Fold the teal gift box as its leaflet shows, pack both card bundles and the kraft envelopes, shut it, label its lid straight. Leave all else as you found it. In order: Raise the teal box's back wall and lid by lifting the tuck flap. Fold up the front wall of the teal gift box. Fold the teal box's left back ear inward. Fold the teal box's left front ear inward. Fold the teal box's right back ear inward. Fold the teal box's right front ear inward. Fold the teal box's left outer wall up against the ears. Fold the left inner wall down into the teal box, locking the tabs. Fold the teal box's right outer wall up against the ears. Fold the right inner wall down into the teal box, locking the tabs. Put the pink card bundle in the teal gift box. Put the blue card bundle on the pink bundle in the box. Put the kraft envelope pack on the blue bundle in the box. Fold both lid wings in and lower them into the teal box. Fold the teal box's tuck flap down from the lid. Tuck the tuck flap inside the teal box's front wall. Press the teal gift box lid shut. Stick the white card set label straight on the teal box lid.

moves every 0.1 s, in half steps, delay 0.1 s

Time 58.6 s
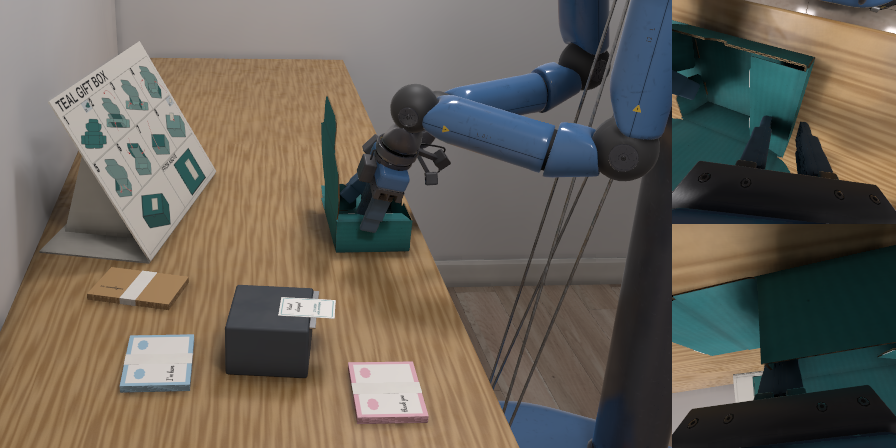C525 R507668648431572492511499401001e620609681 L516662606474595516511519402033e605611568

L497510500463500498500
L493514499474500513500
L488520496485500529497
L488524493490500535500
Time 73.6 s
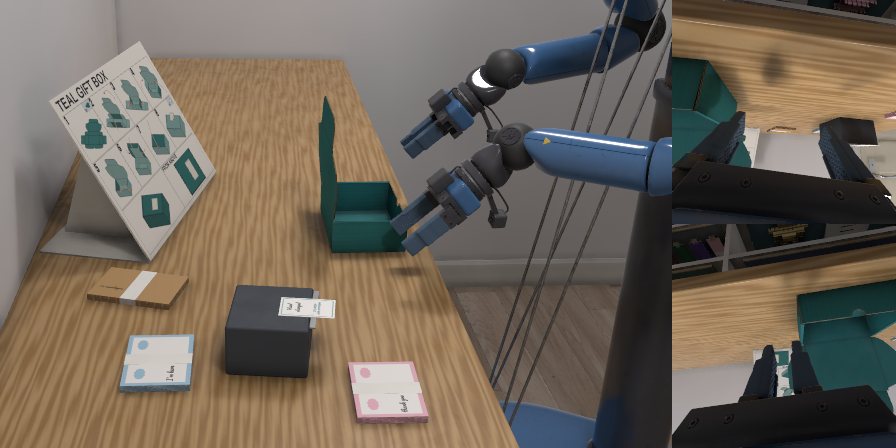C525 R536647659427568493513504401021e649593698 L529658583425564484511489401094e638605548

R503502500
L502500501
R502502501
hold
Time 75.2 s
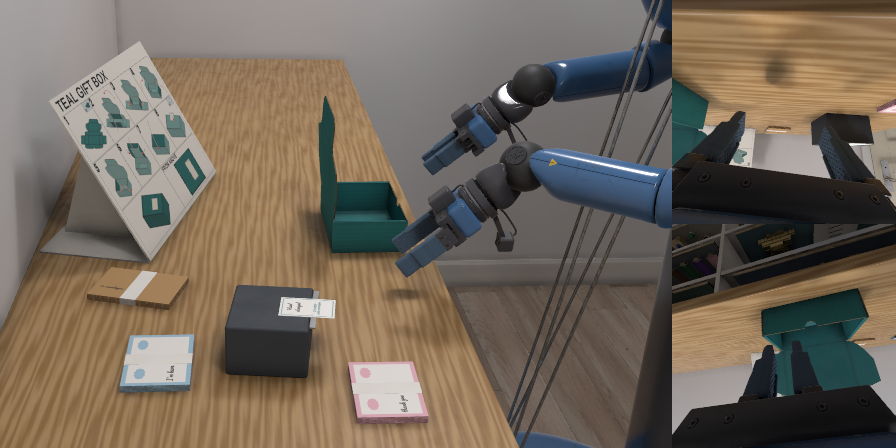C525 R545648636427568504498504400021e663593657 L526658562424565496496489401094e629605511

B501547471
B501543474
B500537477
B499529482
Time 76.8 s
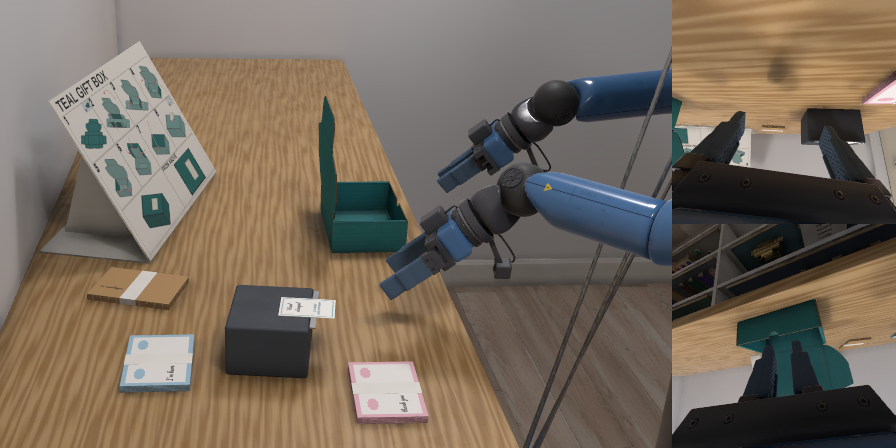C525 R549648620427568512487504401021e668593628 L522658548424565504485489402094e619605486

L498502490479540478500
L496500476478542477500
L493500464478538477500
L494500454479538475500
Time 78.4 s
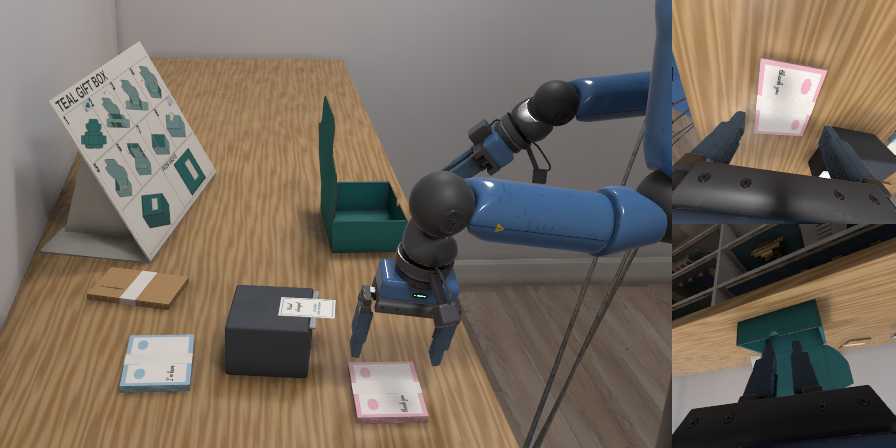C525 R549648619427568512487504401021e668593628 L522661500484597516401486491094e607611513

hold
L497526497500502500500
L494552498
L494550498
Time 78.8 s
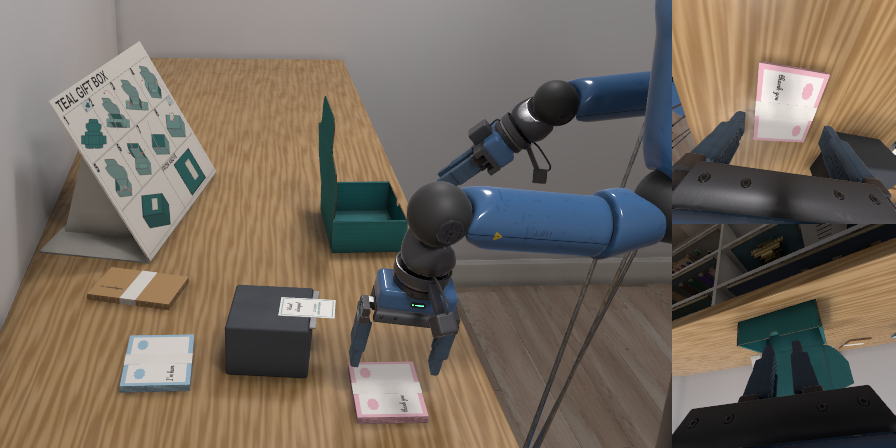C525 R549648620427568512487504401021e668593628 L521665499485597516401486492094e607611513

L496536499
L491518498
L486504499
L487500500498500496500
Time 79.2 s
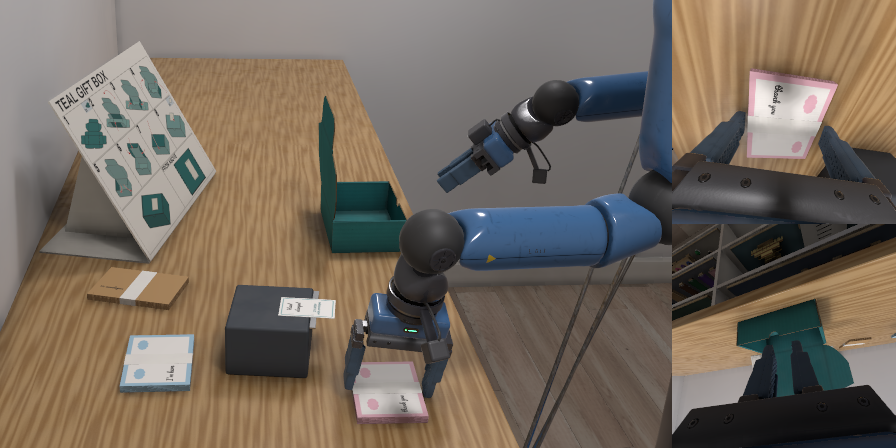C525 R549648620427568512487504401021e668593628 L519672499485597516401486492094e604611513

L493504499500500490500
L496508499501500483500
L498510499502500478487
L500506500501500486500
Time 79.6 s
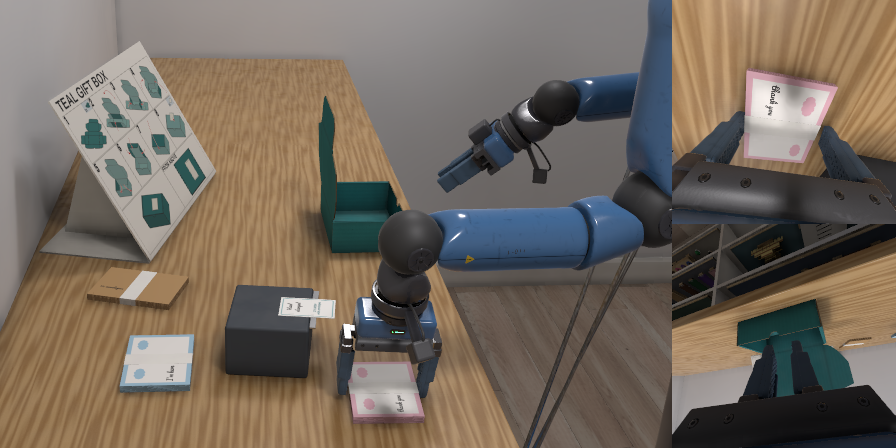C525 R549648620427568512487504401021e668593628 L518673499496599517400497492094e597611510

hold
hold
hold
hold
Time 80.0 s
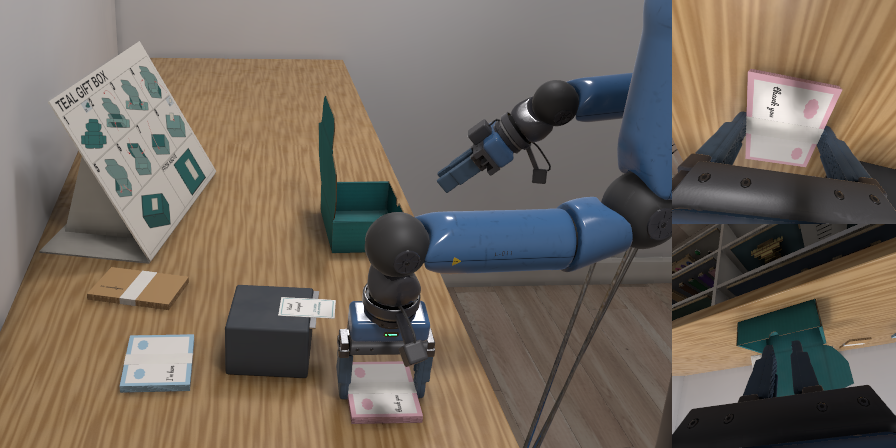C525 R549648620427568512487504401021e668593628 L518674499498599517400499492088e596611510

hold
L500500500501500498504
hold
hold
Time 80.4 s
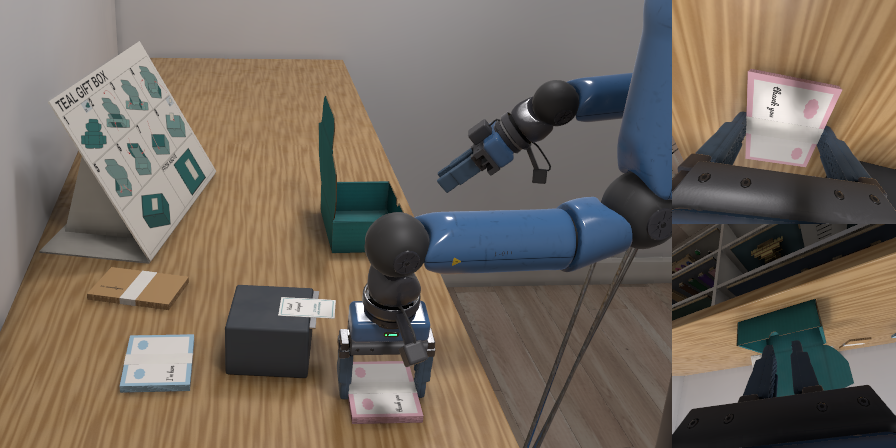C525 R549648620427568512487504401021e668593628 L518674499499598517400500492088e596611510

hold
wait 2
R514496501 L503466528
R527494501498498499500 L507436562
R523496500 L513444590500500497500
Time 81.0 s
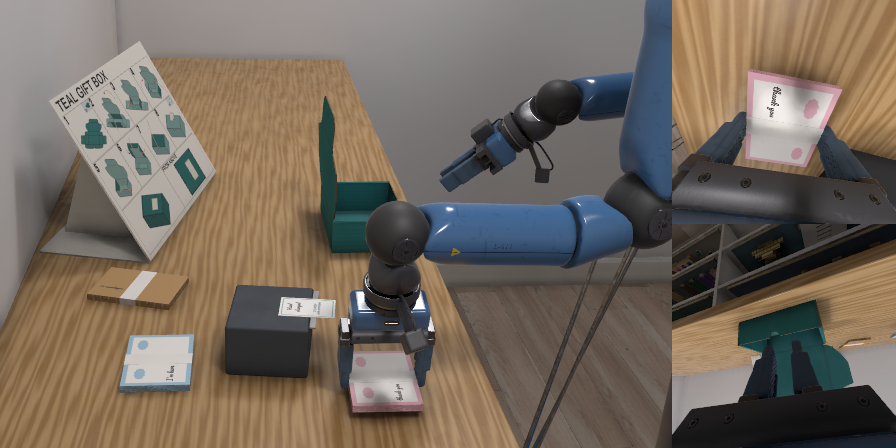C525 R551647620428568512487504401021e669592629 L518669503498599517400500492088e597611510

R509498502 L516466608501498496500
L515474615500500497500
L514476617501502498500
L511476617503504500500
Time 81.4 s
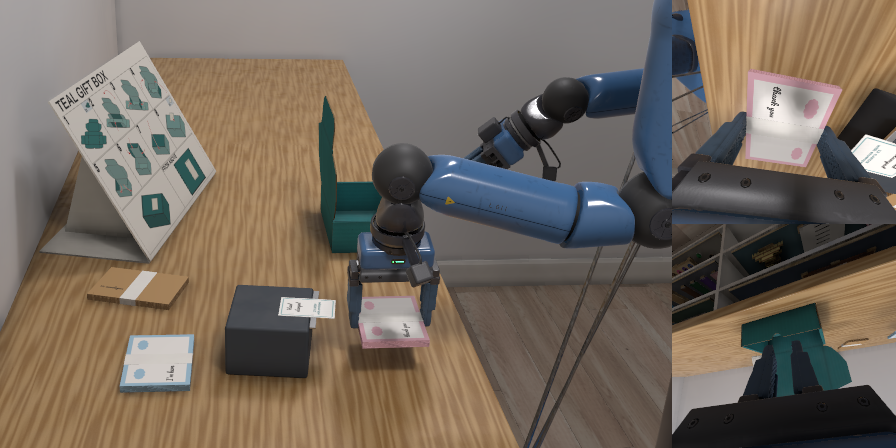C525 R553647620428568511488503401021e672590629 L522660529500599516400502492088e601611510

L511476617502506501500
L509478617500506503500
L507482619502504504500
L503484621503504503500
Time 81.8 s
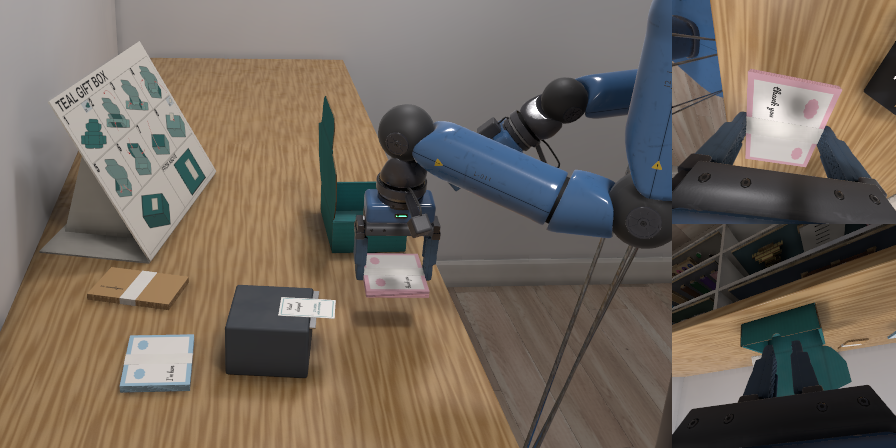C525 R553647620428568511488503401021e671590629 L524656551499599516400500495088e598611511

L502486619503504503500
L500488621
L500490621
L499492620503498500500
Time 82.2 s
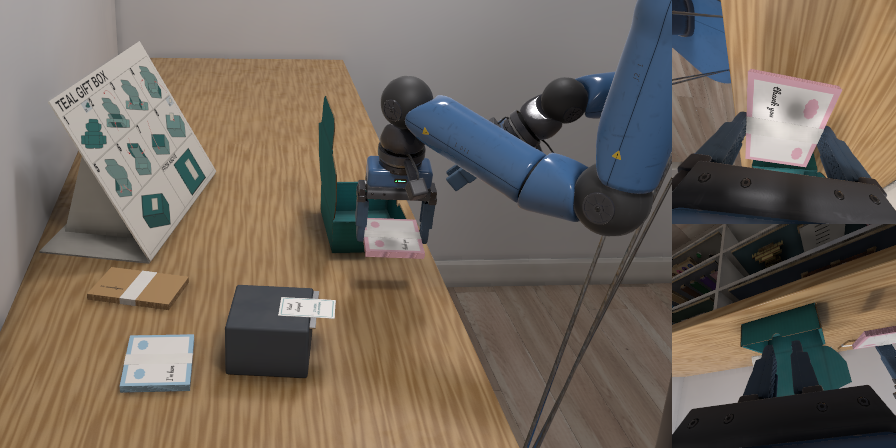C525 R553647620428568511488503401021e671590629 L524653581498599517400498497088e586610520

L498492621
L498492621503496500500
L499492620503494500500
L497490616501492498500
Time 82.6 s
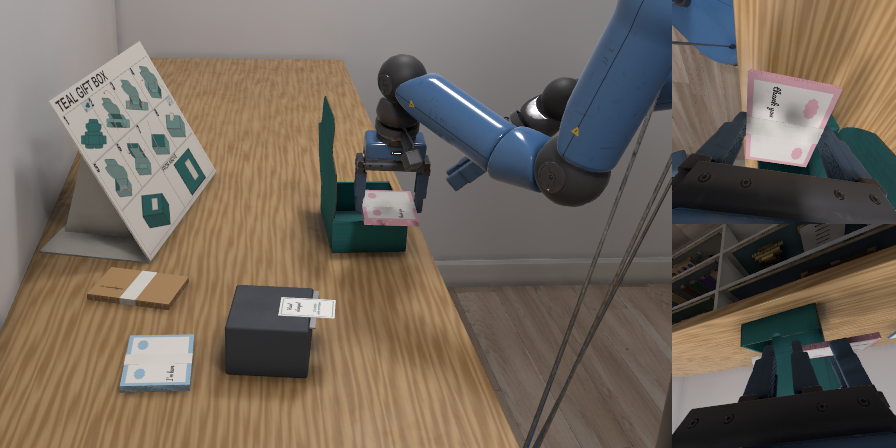C525 R553647620428568511488503401021e671590629 L524652603497598518400498494088e579607531

L492490609500492497500
L482500586500492497500
L474512558500494500500
L472516529
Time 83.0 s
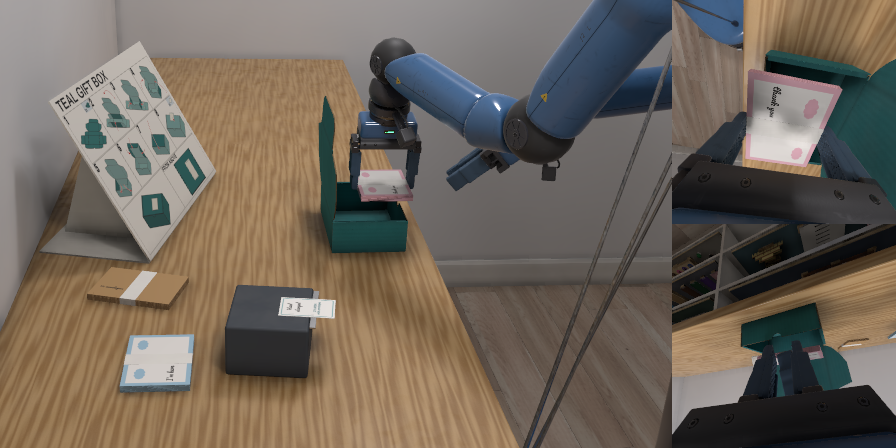C525 R553647620428568511488503401021e671590629 L521652626498599517401500488088e569597551

L478512508
L488508498
R501498498 L496502499500498500500
hold
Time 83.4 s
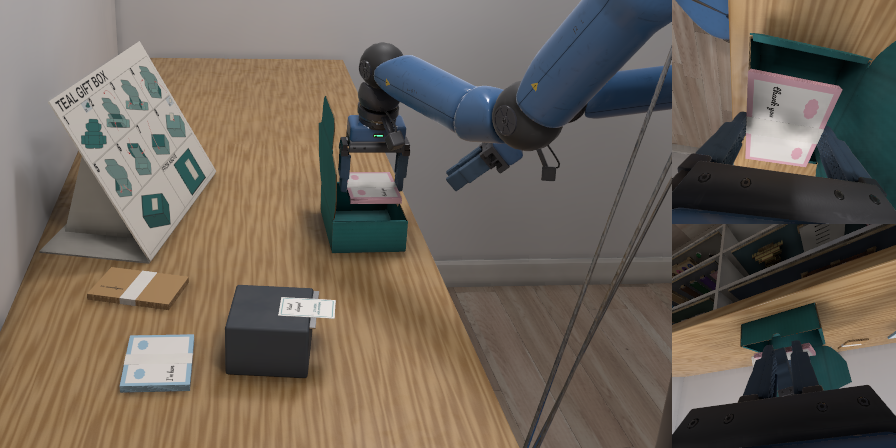C525 R553647620428568511488503401021e672590629 L518654627498599517401500488088e567595552

hold
L488530498
L477558497
L483570496
